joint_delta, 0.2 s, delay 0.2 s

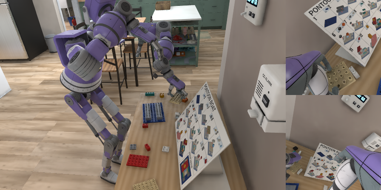R joints 121 49 -56 126 -103 108 -112, 444 -153 420, 0 0 -100, 100 0 0, 96, tips 15 -12 123, 21 106 124, 4 106 125, -13 107 122. L joints 115 24 -113 103 41 -62 91, 535 14 102, 0 1 -100, -99 14 0, 30, tips 15 -16 108, 16 -78 108, 6 -45 63, -10 -42 56. Torso joints 415. Base. Camera 789 -979 761, -37 77 -52, 92 39 -7

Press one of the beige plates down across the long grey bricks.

R497501499501498498500500 L517509483526510608381485t500495499i500505499m500500500r500501501 T501 B500500500
